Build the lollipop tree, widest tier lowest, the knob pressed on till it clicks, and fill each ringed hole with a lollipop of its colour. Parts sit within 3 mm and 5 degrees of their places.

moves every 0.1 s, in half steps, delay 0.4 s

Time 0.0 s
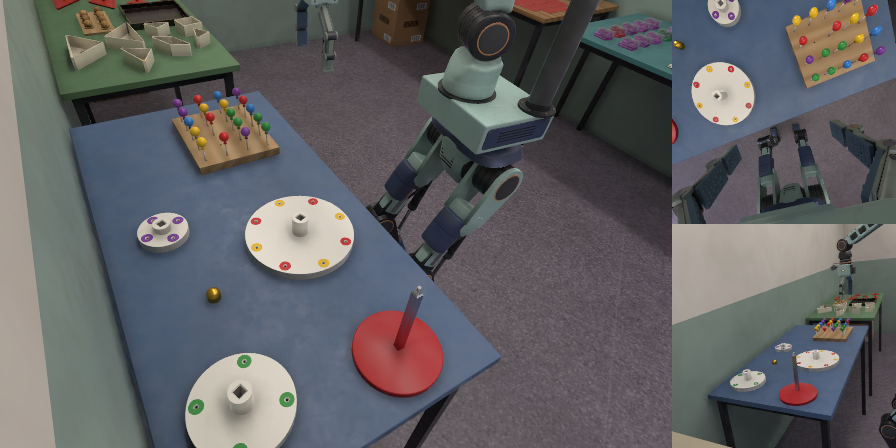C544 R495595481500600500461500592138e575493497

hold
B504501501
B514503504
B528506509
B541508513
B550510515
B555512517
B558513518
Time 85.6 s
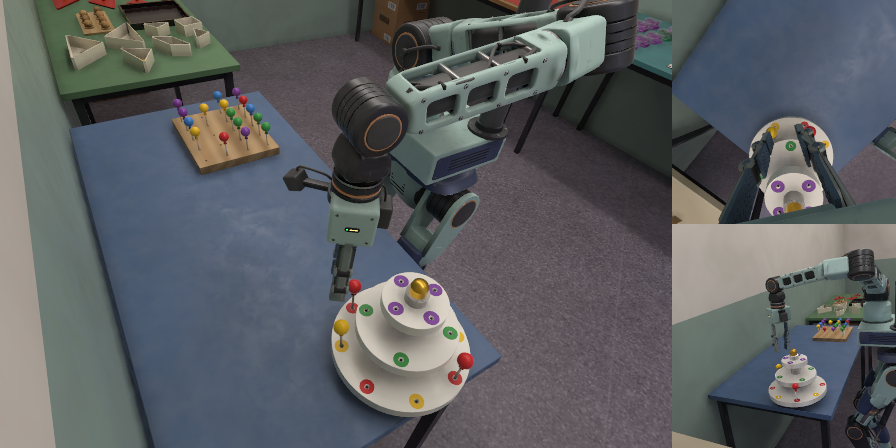C544 R506625357496600499506501600040e589542394

R456510598e462482496
R459510597e460482496
R460508596e452484496
R458508595e445484495
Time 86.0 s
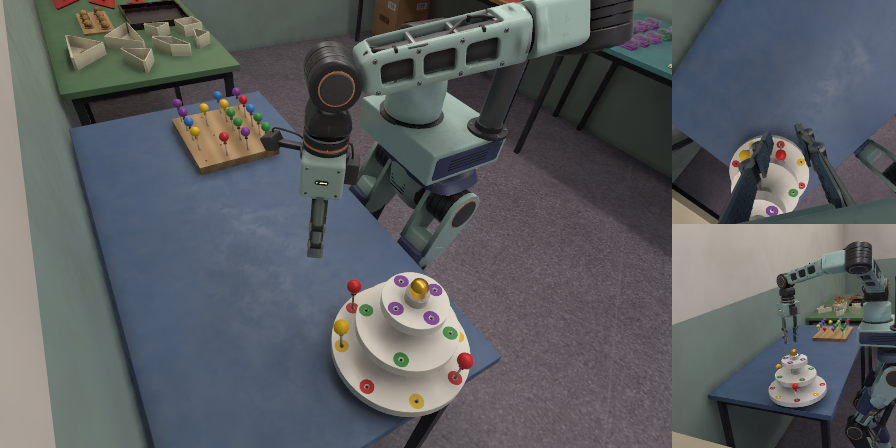C544 R497626378496600499506501600040e583537394

R457508596501500498500e435484495
R457508596e427484496
R457510596e424486499
R458510595e421486504
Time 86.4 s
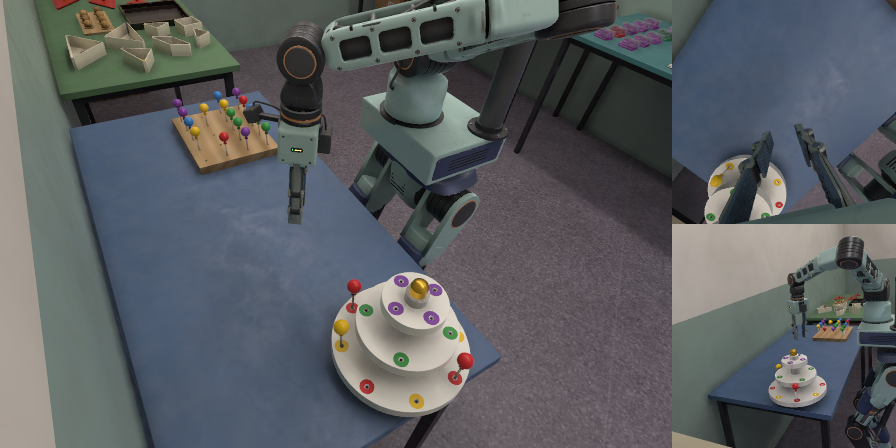C544 R488628400497600499506501600040e572533394

R458508595e417488508
R457508596e410490513
R457508596e407492518
R457508596e406496525
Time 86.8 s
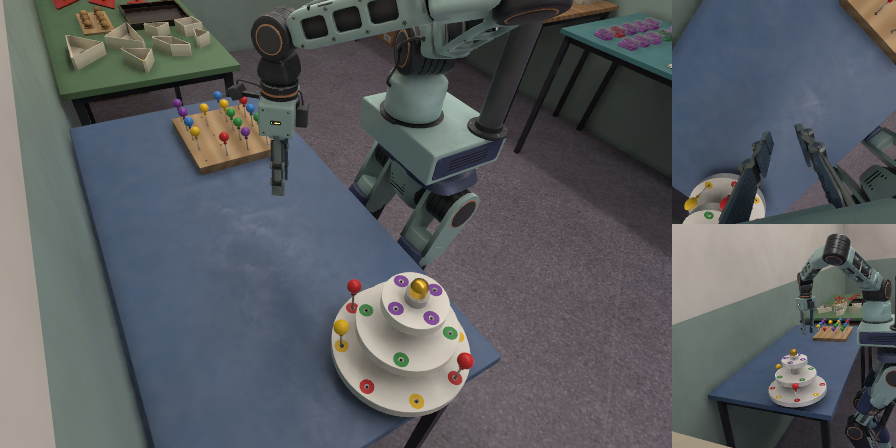C544 R478630421498600499506501600040e554529394

R458510595e407498531
R458508595503500500500e406502535
R457508596e407504541
R456508598e409508548
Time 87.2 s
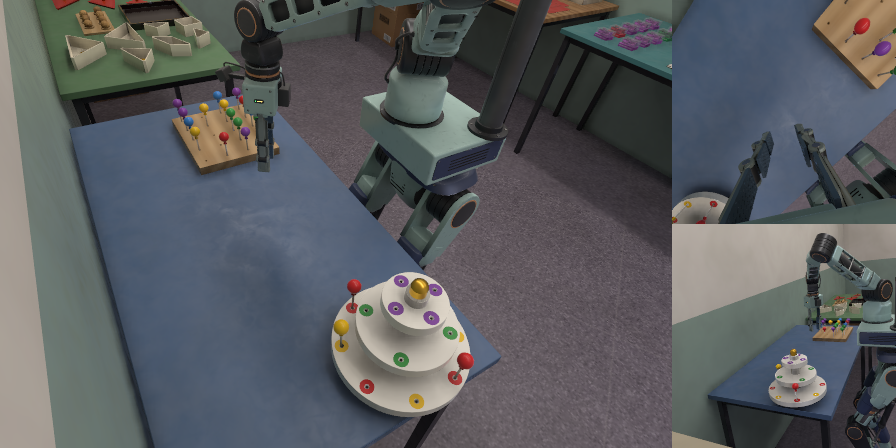C544 R468632443498600499506501600040e533527398

R457508596e412512553
R458508595e417516557
R457508596e422518560
R458508595e426520564
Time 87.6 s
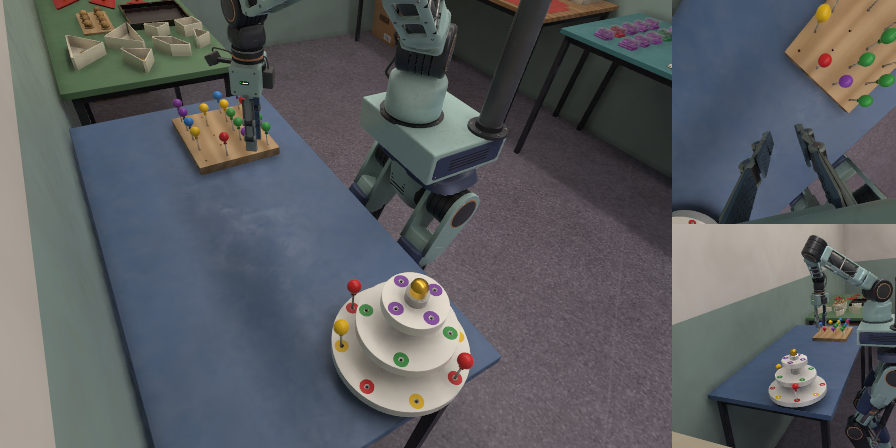C544 R459634464499600500506500600040e512527408

R459508597500500500500e430524569
R459510597e434526570
R457510596e440528573
R457508596e446530575
